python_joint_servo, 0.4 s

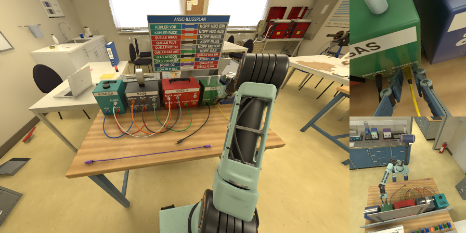R joints 28 39 -5 81 37 34 -57, 680 -297 60, 57 0 -82, 0 -100 0, 25. Torso joints 252. Base. Head -9 41. Camera 3 122 546, 74 -11 -66, -15 -99 0
arm.servo_j([0.485, 0.681, -0.089, 1.416, 0.648, 0.602, -0.995])
arm.gripper.move(0.025)
torso.move(0.252)
base.move(0.000, 0.000, 0.000)
head.move(-0.151, 0.720)

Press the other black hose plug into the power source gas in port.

arm.servo_j([0.491, 0.648, -0.090, 1.442, 0.645, 0.611, -0.997])
head.move(-0.148, 0.720)
